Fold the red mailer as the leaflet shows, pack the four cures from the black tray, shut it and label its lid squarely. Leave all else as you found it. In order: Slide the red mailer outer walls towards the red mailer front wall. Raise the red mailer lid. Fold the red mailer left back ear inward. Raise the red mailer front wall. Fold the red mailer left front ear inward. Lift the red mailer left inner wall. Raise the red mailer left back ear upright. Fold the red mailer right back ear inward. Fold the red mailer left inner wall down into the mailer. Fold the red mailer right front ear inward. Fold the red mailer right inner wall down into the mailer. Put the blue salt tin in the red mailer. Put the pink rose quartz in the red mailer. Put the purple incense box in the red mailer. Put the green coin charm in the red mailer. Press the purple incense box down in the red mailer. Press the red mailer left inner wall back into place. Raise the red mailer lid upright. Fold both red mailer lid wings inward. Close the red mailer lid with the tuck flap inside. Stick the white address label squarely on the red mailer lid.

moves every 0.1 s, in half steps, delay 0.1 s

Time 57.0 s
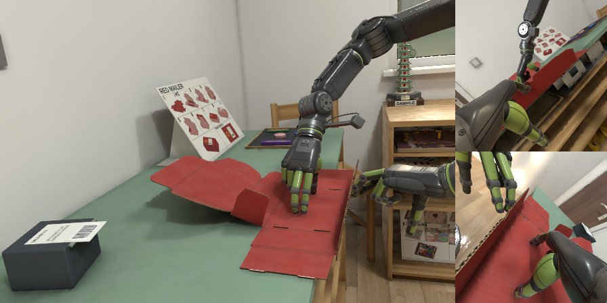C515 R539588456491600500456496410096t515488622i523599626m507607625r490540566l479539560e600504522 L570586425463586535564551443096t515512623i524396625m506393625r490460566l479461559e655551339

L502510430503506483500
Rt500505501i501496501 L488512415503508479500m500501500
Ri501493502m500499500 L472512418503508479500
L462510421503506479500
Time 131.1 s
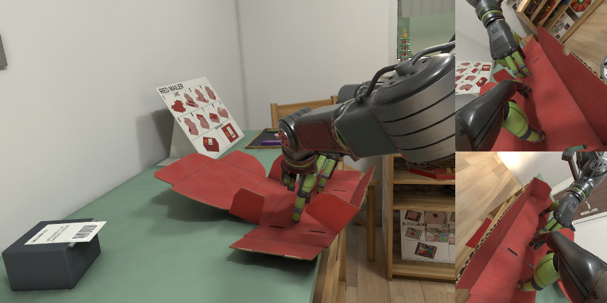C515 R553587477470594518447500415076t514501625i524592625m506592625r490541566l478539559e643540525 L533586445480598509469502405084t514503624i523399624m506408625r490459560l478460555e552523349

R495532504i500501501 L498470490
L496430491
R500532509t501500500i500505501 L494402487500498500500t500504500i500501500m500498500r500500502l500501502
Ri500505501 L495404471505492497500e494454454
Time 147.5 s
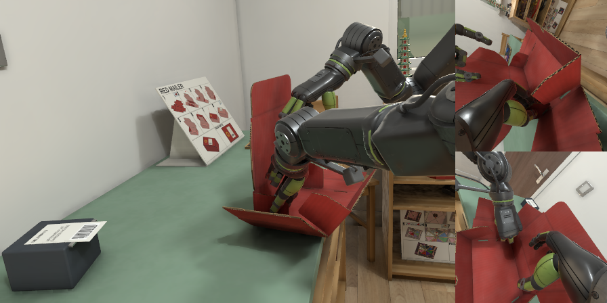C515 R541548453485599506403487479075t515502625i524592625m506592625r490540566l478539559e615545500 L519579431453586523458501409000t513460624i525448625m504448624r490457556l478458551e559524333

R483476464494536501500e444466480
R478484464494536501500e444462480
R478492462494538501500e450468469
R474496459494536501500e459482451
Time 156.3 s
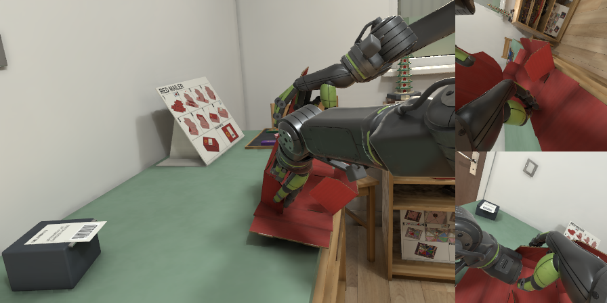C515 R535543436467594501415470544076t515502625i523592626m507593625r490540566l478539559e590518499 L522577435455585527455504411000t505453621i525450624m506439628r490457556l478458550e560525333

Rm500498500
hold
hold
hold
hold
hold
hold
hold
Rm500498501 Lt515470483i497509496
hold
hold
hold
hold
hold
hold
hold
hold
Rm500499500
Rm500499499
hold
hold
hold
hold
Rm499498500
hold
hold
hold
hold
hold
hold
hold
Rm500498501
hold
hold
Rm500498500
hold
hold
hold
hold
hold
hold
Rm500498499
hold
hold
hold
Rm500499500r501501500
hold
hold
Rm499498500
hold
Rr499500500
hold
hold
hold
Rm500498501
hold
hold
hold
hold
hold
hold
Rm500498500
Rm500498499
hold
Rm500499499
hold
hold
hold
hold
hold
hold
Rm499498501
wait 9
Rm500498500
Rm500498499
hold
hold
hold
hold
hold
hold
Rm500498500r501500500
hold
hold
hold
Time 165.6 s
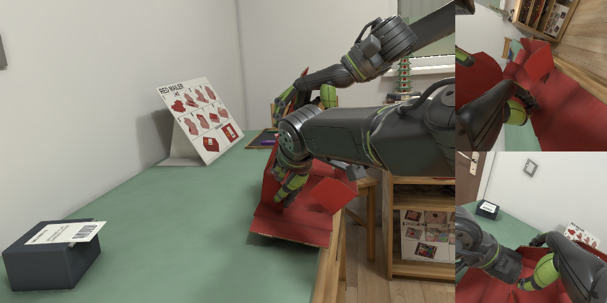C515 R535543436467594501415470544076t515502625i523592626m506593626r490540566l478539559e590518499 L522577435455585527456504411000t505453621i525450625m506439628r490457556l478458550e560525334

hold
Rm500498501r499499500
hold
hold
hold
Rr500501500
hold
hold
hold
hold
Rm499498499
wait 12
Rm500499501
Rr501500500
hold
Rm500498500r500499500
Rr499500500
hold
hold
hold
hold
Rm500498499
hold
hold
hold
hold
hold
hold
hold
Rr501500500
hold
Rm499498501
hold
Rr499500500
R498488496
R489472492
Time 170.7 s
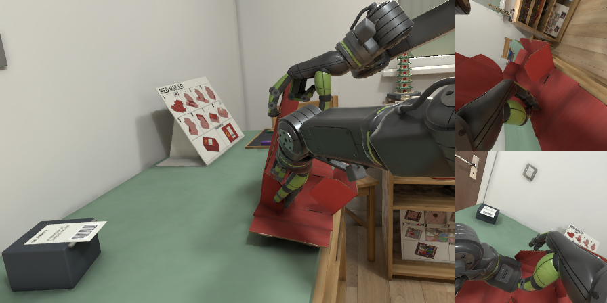C515 R531534433467594501415470544075t515502625i523592626m506591625r490540566l478539559e587513494 L522577435455585526456504410000t505453621i525449625m506439628r490457556l478458550e560525334

R532468493e492486493
R567480488e493484499
R588490498e484432518
R590496517e483384535
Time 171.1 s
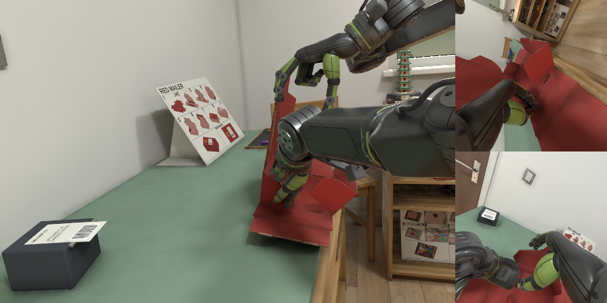C515 R540529431467594500415470543076t515502625i523592626m507593626r490540566l478539559e584506495 L522577435455585526456504410000t505453621i525449625m506439628r490457556l478458550e559525334

R566500526e492404530
R530500517e499454512
Re500488504
hold
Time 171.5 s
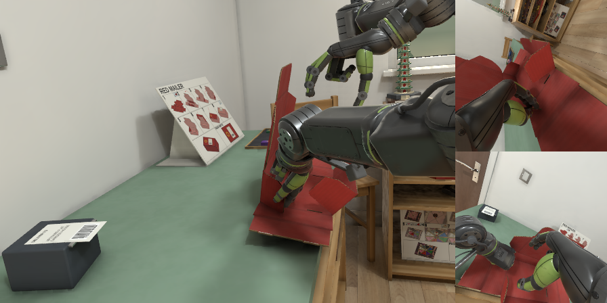C515 R551529434466594500415470544076t515502625i523592626m507593626r490540566l478539559e583493499 L522577435455585526456504410000t505453621i525449625m506439628r490457556l478458550e559525334

hold
hold
hold
hold
hold
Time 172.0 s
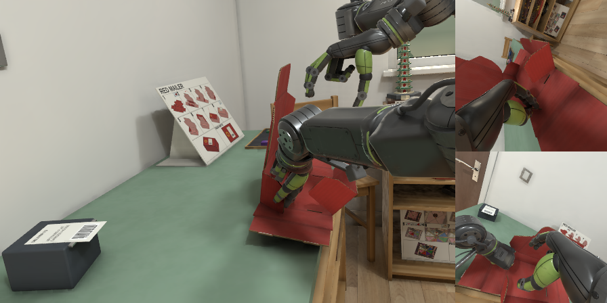C515 R551529434467594501415470544076t515502625i523592626m507593626r490540566l478539559e583493499 L522577435455585526456504410000t505453621i525449625m506439628r490457556l478458550e559525334

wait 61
R510500526505486497500e515474541 L503502501499500498500
R518504551509470496500e537456578 L504504500497500495500
R521506563511464495500e552458595 L507506501497500495500
R523506562509464496500 L507508501497500495500
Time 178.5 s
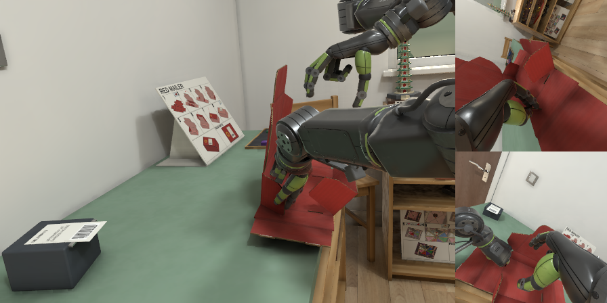C515 R553530444469595500408470523076t515502625i523592626m507593626r490540566l478539559e590486512 L522579435459587526456506410000t505453621i525449625m505439628r490457556l478458550e559525334

R521504559508464494500 L508510498497500493500
R519502558511464495500e583494591 L508508498497500493500
R516504557511464495500e590498583 L508508498497500495500
R514504558509464496500e598494575 L508508498497500495500
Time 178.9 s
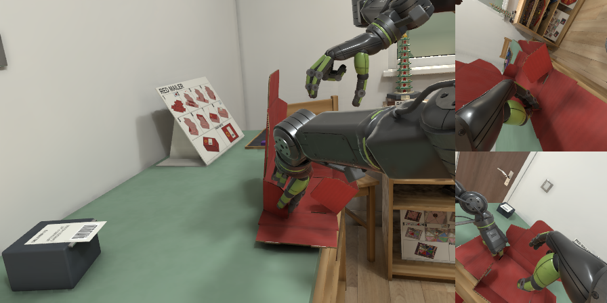C515 R557531455472596500404472499076t515502625i523592626m507593626r490540566l478539559e607485531 L524581434463590524456506410000t506453621i525448625m505439628r490457556l478458550e559526335

R511506557509464496500 L508508498497500495500
R511510555509464496500 L508508498497500495500i496512496m500513495
R507516552511464495500
R502520550511464495500 L504502498
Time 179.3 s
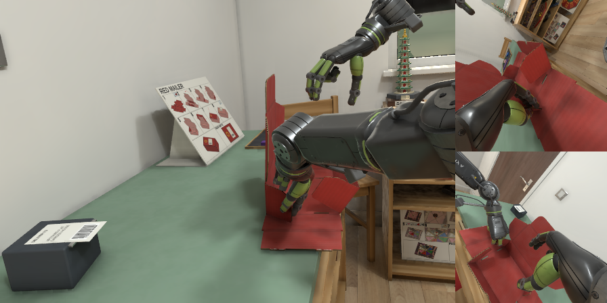C515 R558534467475597501407476471076t515502625i523592626m507593626r490540566l478539559e626482543 L525582434467591523457507410000t506453621i526448626m506439628r490457556l478458550e559526336

R496526542511464495500
R490532536509462496500 Li495510495m499513494
R486536527509462496500
R483536519511464495500
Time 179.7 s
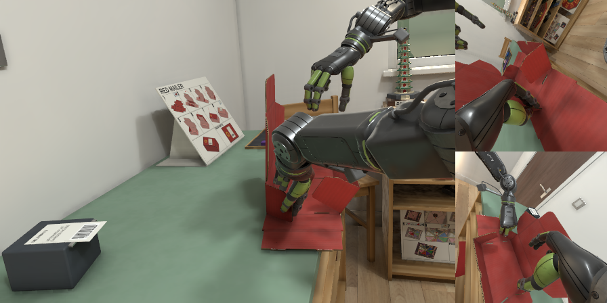C515 R556541475478598501418482445076t515502625i523592626m507593626r490540566l478539559e634480545 L525582434467591523457507410000t506453621i526448625m506439628r490457556l478458550e559526336

R479536512512464497500 Li495512495
R478538510512464497500
R480538509512464497500
R479538508512464497500
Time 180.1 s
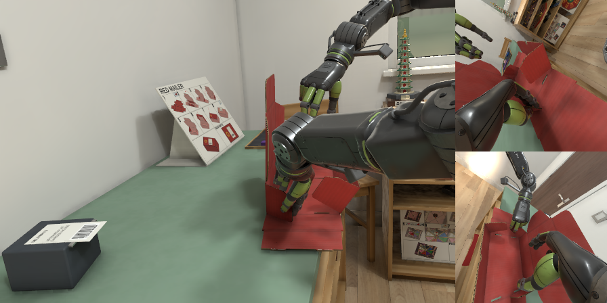C515 R552549478480598504435490424076t515502625i523592626m507593626r490540566l478539559e627476543 L525582434467591524457507410000t506453621i526448626m506439628r490457556l478458550e559526336

R479538508511464495500
R480540505511464495500
R484546503510466498500
R486556502508472498500
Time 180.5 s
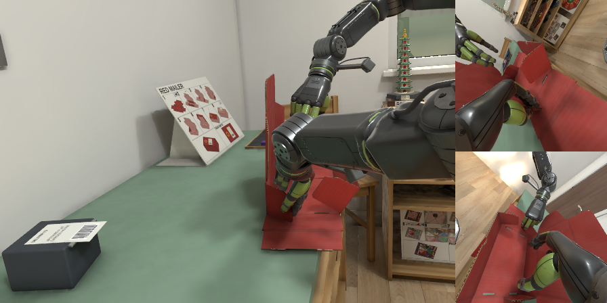C515 R547559479482598507457498410076t515502625i523592626m507593626r490540566l478539559e619480539 L525582434467591524457507410000t506453621i526448626m506439628r490457556l478458550e559526336

R490576502504484498500e473550486
R494584501e478550486
R500556500
R502518499 Lt514471483i495513494m499513495
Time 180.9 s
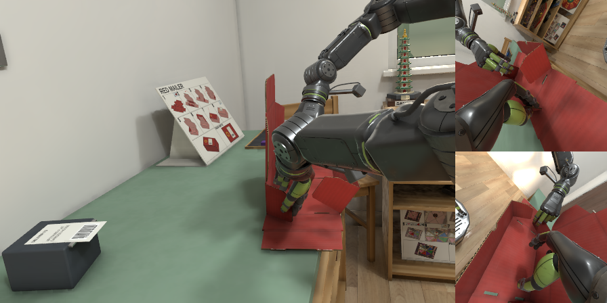C515 R545574480483598507463500407076t515502625i523592626m507593626r490540566l478539559e615490537 L525582434467591524457507410000t506453621i526448626m506439628r490457556l478458550e559526336

hold
hold
hold
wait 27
Re505516502
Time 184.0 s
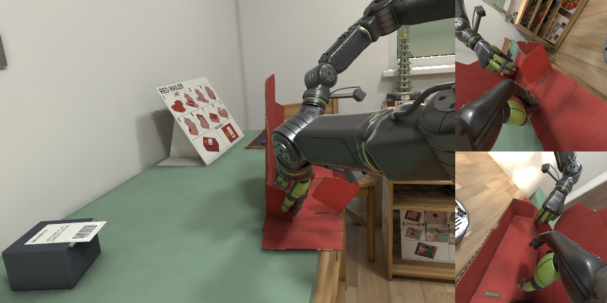C515 R545574480482598507463500407076t515502625i523592626m507593626r490540566l478539559e615490537 L525582434467591524457507410000t506453621i525448625m506439628r490457556l478458550e559526336

R501498497e516536506
Re523550507
Re521552503
R502498499e522554500
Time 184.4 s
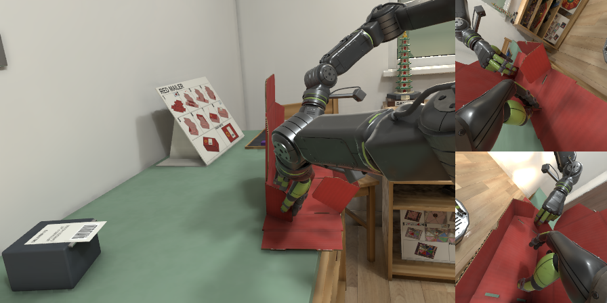C515 R545574479482598507463500407076t515502625i523592626m507593626r490540566l478539559e619499538 L525582434467591524457507410000t506453621i525448625m506439628r490457556l478458550e559526336

Re521554497
R501498497e519554493
Re517556490
Re516554488
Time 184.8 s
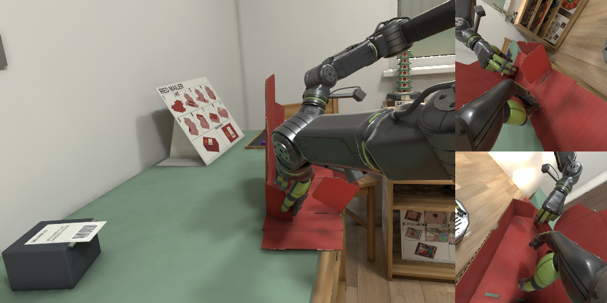C515 R545574480483598507463500407076t515502625i523592626m507593626r490540566l478539559e623510537 L525582434467591524457507410000t506453621i525448625m506439628r490457556l478458550e559526336

R501498497e515552484
R501498497501498502500e513552481
R501498497e514554478
Re512556474
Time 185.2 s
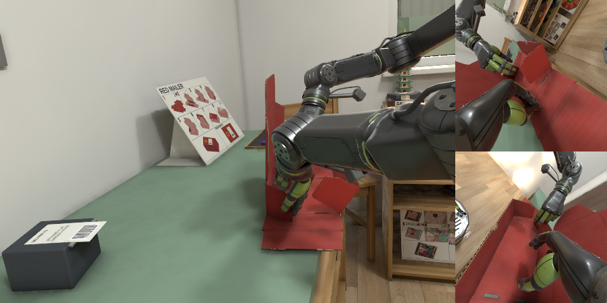C515 R545574480482598508463500407076t515502625i523592626m507593626r490540566l478539559e626522533 L525582434467591524457507410000t506453621i525448625m506439628r490457556l478458550e559526336

Re510554471
R501498497e510554464
R499496498e508554461
Re506552457
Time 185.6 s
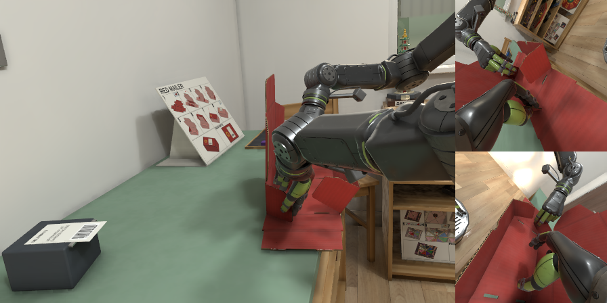C515 R545574480482598507463500407076t515502625i523592626m507593626r490540566l478539559e629533526 L525582434467591524457507410000t506453621i525448625m506439628r490457556l478458550e559526336

R502498499500500500500e504542463
Re501522479
hold
hold
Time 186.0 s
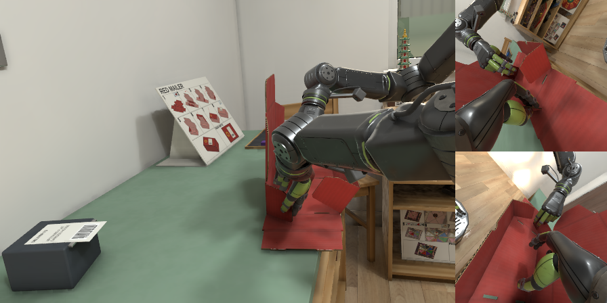C515 R545574480482598507463500407076t515502625i523592626m507593626r490540566l478539559e630539521 L525582434467591524457508410000t506453621i525448625m506439628r490457556l478458550e559526336

hold
hold
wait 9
R498520501500496500500
R495542503500492500500
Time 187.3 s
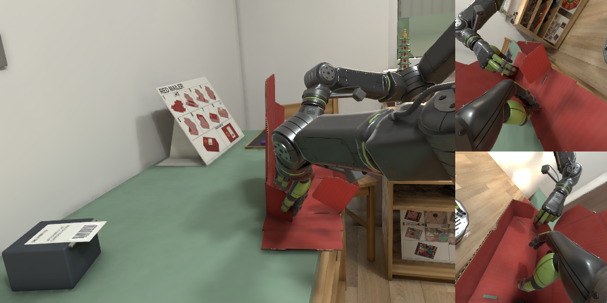C515 R545576480482598507464500407076t515502625i523592626m507593626r490540566l478539559e629539521 L525582434467591524457507410000t506453621i525448625m506439628r490457556l478458550e559526336

R495552504500492500500
R495548504500492500500
R498540501
R500530500
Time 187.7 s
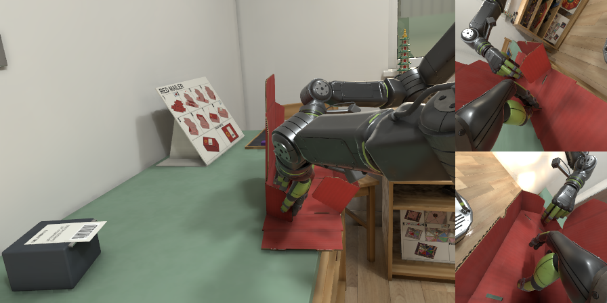C515 R543586480482598506469500405076t515502625i523592626m507593626r490540566l478539559e629541518 L525582434467591524457508410000t506453621i525448625m506439628r490457556l478458550e559526336

R503526501501500502500
R503528501
R504528503
Ri500501500 L500500500497500499500
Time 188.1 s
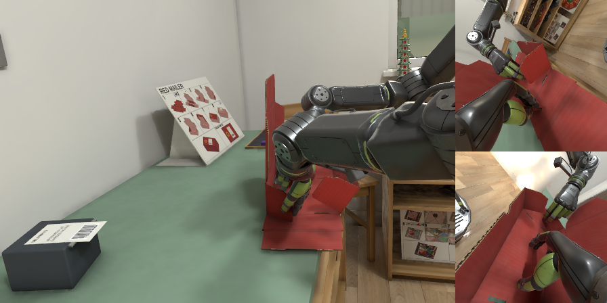C515 R543588480480598504469497405076t514501625i523591626m507593626r490540566l478539559e629542517 L525582434467591524457507410000t506453621i525448625m506439628r490457556l478458550e559526336

L497488508493492494500
Ri501502500 L495472518490482487500
L493462528489478485500
Rt501500500i501503500 L490462536489478485500
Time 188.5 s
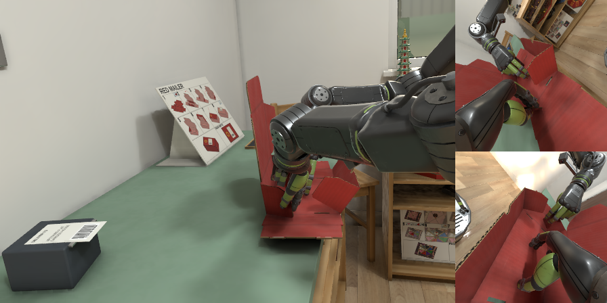C515 R543588480480598504469498405076t515501625i524591625m507593626r490540566l478539559e629542517 L525579437473595515467505406000t507454622i526447626m506440628r490457556l478458550e556525340

L483464539490478487500
L479466539490480489500i494516493m500511495
Ri500503500 L472472535490480489500
Rt500500499i500504500 L472478529490482489500
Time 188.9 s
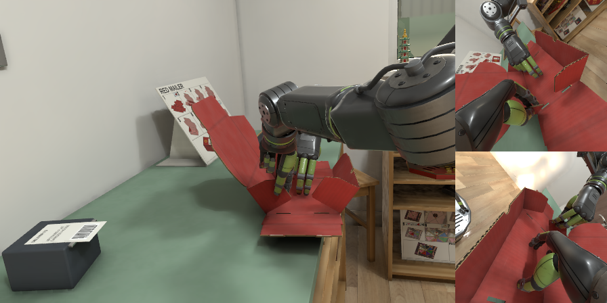C515 R543588480480598504469498405076t515501624i524591625m507593626r490540566l478539559e629542517 L520573445484599503485500401000t511455622i526444627m507442627r490457556l478458550e551522350

L482486518495490494500t509468481i494519492m499509496
hold
Lt507468482i492517493m499508497
Lt505469481i491514494m499507497
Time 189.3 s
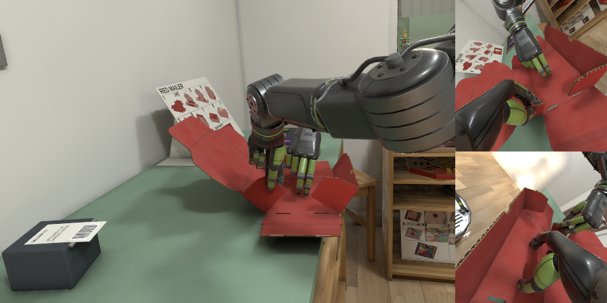C515 R543588480480598504470497405076t515501624i524592625m507593626r490540566l478539559e629542517 L519572446486599501488499401000t513455623i529445626m506442627r490457556l478458550e550521354

Rt500500501 L500498500t504476488i494511496m500505498
L493496503t502492497i500505498m500502499
L486494509498500501500t501502501i502500500m500500499
L484492512t501504500i502498499m500498499
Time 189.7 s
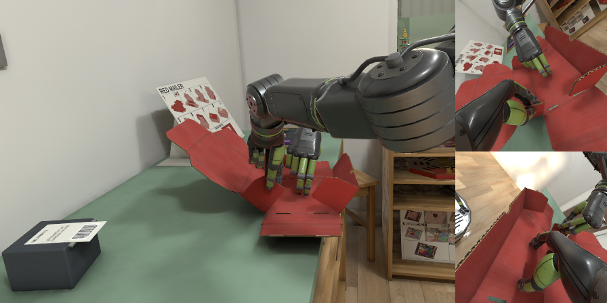C515 R543588480480598504469498405076t515501624i523592625m507593626r490540566l478539559e629542517 L517571447486599501488499401000t512457623i529443627m506441627r490457556l478458550e550521356

Ri501504500 L484494512t501505499i502496499m500495499
L484494512t501518500i500483500m500486499r500502503l500502503
L485496511t502525501i498483500m500483499r500501503l501503504
L491496509t501519501i496486499r500502506l500501504
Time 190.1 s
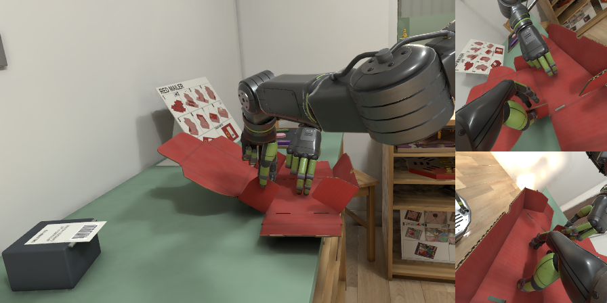C515 R543588480480598504469498405076t515502624i523592625m507593626r490540566l478539559e629542517 L514570450486599500488499401030t514474624i530429626m506428626r490458559l478460553e549520360

Ri501505500 L496500511r500501504l501500503
L496504533i496498500r500500504l500500502
L492512557t501501500r500500502l500500502
L491522569i498500500r500500502l500500502
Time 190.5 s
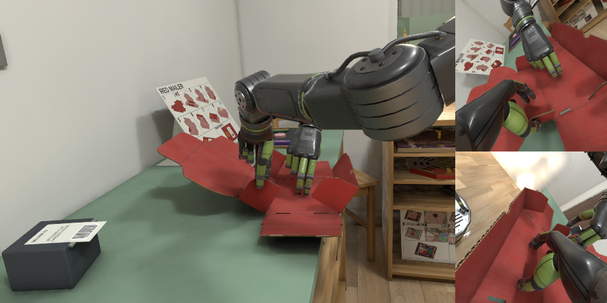C515 R543588480480598504469498405076t515502624i524592625m507593626r490540566l478539559e629542517 L513571457486599500488499401046t515483624i525423626m506423626r490459564l478460556e549520367

L490534562m500501500r500500502
L492546553501500502500r500500502l501500502
L493550541t500499501r500501501
L497534526
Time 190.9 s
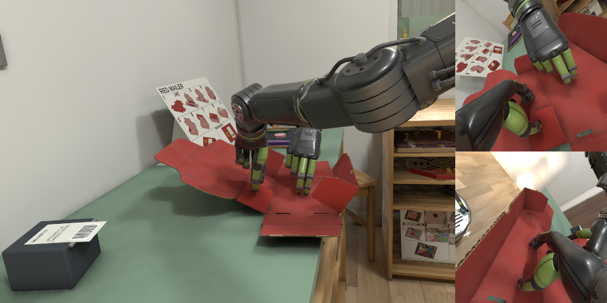C515 R543588480480598504469498405076t515502625i524592625m507593626r490540566l478539559e629542517 L511581469486599500488499401046t515484625i524423625m506423626r490460566l479460559e551522382

Rt500498500 L498508510l500501501
L501472484
L506446462
L509446440
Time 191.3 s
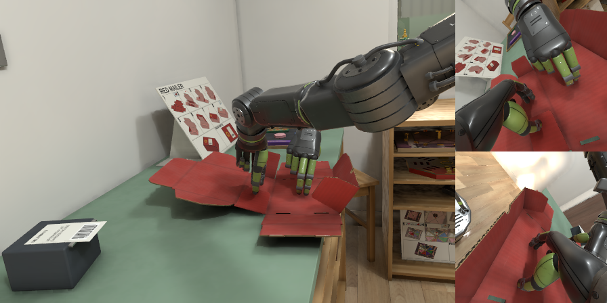C515 R543588480480598504469498405076t515502625i524592625m507593626r490540566l478539559e629542517 L512576467485599501488499401045t515483625i524423625m506423626r490460566l478461560e550521378

L511460430
Rt500497500 L505480422
L498488426t500500499
L499458447e492476446
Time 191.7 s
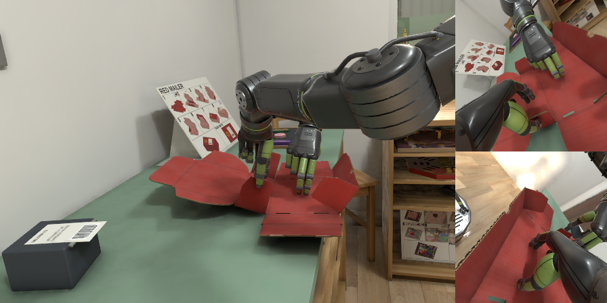C515 R543588480480598504469498405076t515502625i524592626m507593626r490540566l478539559e629542517 L513570451485599501488499401044t515483625i524423625m506423626r490460566l478461560e549520361

L505422469501498497500
L520422462508490498500
Ri501506500 L532448442514480502500
Rt500497499 L541476427521474503500
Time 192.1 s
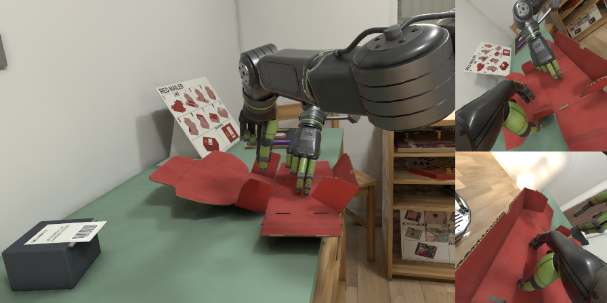C515 R543588480480598504469498405076t515502625i524592626m507593626r490540566l478539559e629542517 L517556442484599505495504400045t515483624i524423625m506424626r490460566l478461560e549515346

L544492426523472502500
L540500435521474501500
L534502451516480501500
Rt501500500i501506499 L530504461513484500500e557540448
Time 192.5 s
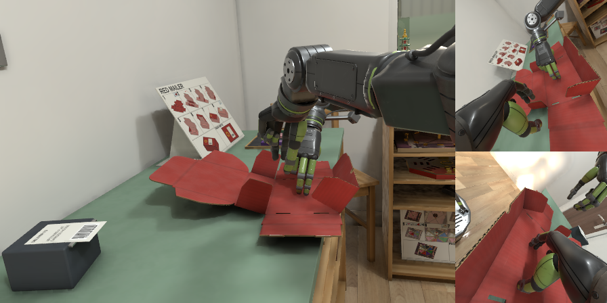C515 R543588480480598503469497405078t515500624i524592626m507593626r490540566l478539559e629542517 L526555429479596517513520403045t515483624i524423625m506424626r490460566l478461560e559517326

L531506463514484502500e579576462
L533510458516482501500e597588467
Rt501501500i501505499 L533512458516480501500e602578472
L535514457514478502500e610566474
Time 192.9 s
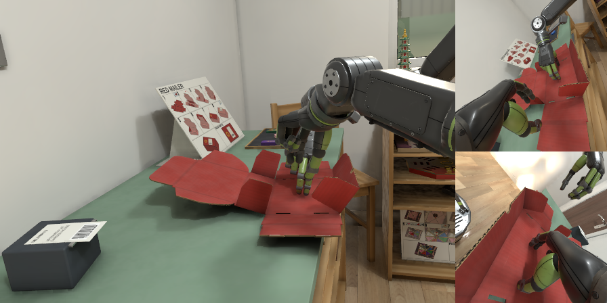C515 R543588480480598503469497405078t515500624i524593626m507593626r490540566l478539559e629542517 L533557420475594525525531408045t515483624i524423625m506424626r490460566l478461560e579533318

L541518456517478503500e622556477
R504526498 L547522454519476502500e635546476
Rt501502501 L549526450521474501500e650534480
L553528448521472503500e669526493
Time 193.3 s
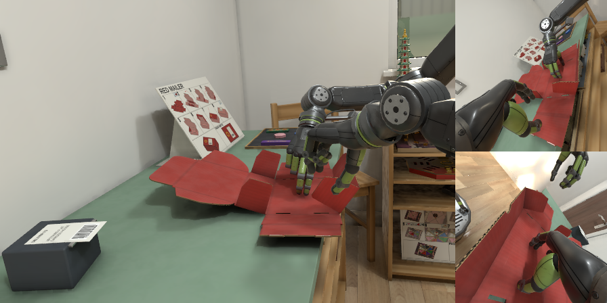C515 R543588480480598504469497405078t515500624i524593625m507593626r490540566l478539559e629542517 L542561410469589533540544419045t515483624i524423625m506424626r490460566l478461560e607542313

L556538449524470504500e681514509
L553548453524470504500e675500523
Rt502503501 L543562464524468504500e648492536
Ri502504500 L531576476524468504500e607492538
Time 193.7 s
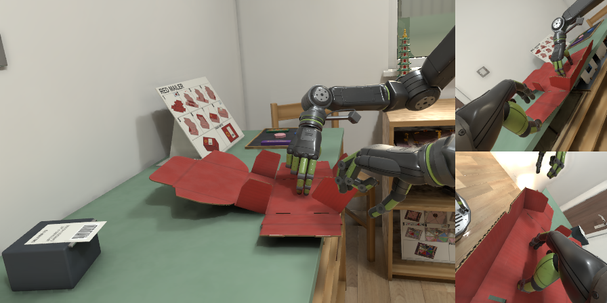C515 R543588480480598504469498405078t514500624i523593625m507593626r490540566l478539559e629542517 L553570400457581540554558439045t515483624i524423625m506424626r490460566l478461560e642543316

L520588491521472503500e554498525
L510596498516478501500e504506509
Rt503503500 L503570501509486500500e485508501
L498530501e491504500
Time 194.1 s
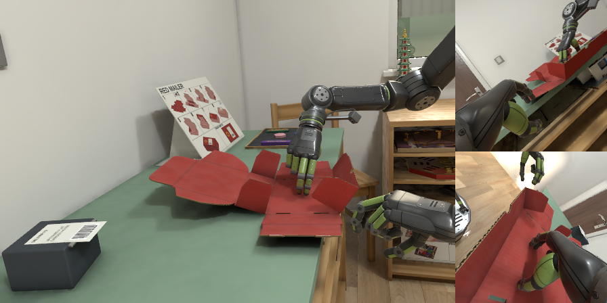C515 R543588480480598504469498405078t515500625i524593625m507593626r490540566l478539559e629542517 L556588398449575542562566457045t515483624i524423625m506424626r490460566l478461560e647543319

Le501500502
hold
Rt503504500i502503500
hold
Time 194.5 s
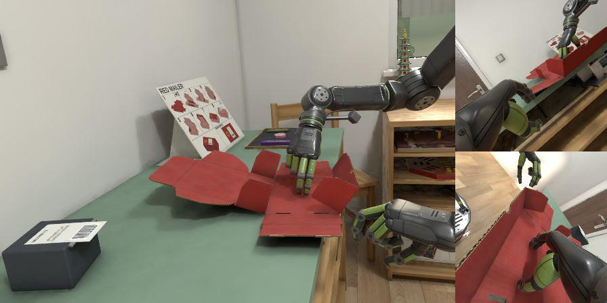C515 R543588481480598504469497405078t515500624i524593625m507593626r490540566l478539559e629542517 L556588398449575542562566457045t515483624i524423625m506424626r490460566l478461560e647543319

hold
L496500500
L494500501
Rt502505501i501502500
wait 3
